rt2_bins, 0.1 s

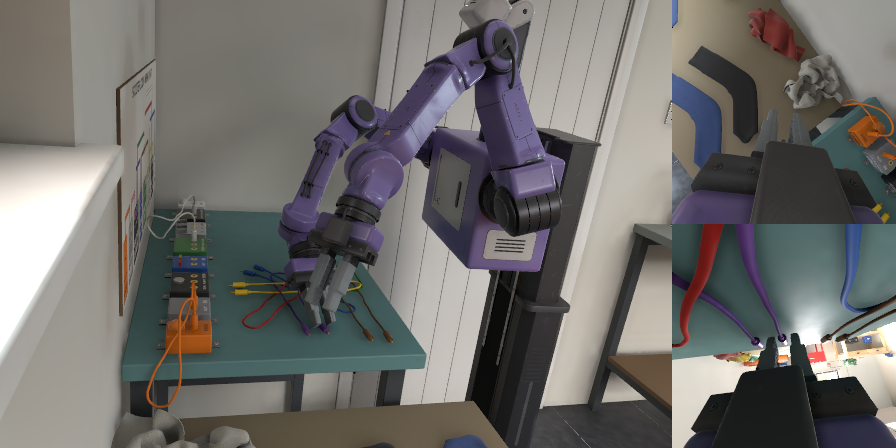R 424 218 839, -23 67 -70, -95 -33 0, 20. L 466 445 993, 34 42 -84, 77 -64 -1, 20. Base. Camera 589 1173 1349, -17 -94 -31, -98 14 11

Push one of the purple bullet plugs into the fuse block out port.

0 128 128 128 128 128 128 254 128 128 128 128 128 128 200 128 128 128
